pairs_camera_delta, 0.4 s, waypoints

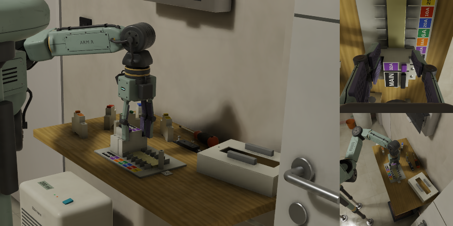R -87 48 1460, -4 95 30, -79 15 -59, 52. Base. Camera 543, 3 -96 -29

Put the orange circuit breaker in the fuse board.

position x=-4 y=-26 z=-3 rotation rx=+0.0 ry=-1.4 rz=-0.4 grip=+8 | base forward=+0 left=+0 turn_left=+0.0
